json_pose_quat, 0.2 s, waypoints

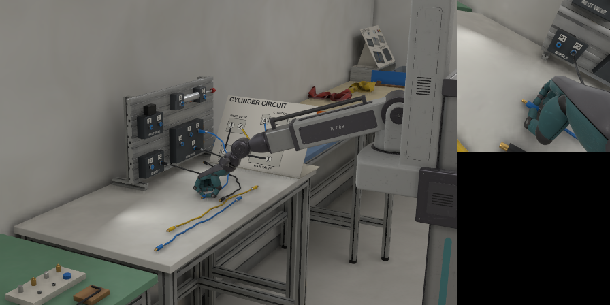R 669 195 -6, 1 26 -97, 100 0 1, 0, tips 19 37 103, 19 57 103, 7 33 79, -8 30 73, -16 30 63. Base. Camera -457 2199 809, 44 -86 -27, -89 -46 0
{"arm": {"position": [0.669, 0.195, -0.006], "rotation": [0.090, -0.700, -0.702, -0.094], "gripper": 0.000, "thumb": [0.019, 0.037, 0.103], "index": [0.019, 0.057, 0.103], "middle": [0.007, 0.033, 0.079], "ring": [-0.008, 0.030, 0.073], "little": [-0.016, 0.030, 0.063]}, "base": [0.000, 0.000, 0.000]}

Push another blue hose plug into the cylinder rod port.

{"arm": {"position": [0.669, 0.196, -0.008], "thumb": [0.020, 0.049, 0.096], "index": [0.022, 0.045, 0.095], "middle": [0.007, 0.032, 0.075], "ring": [-0.008, 0.029, 0.069], "little": [-0.016, 0.030, 0.061]}}
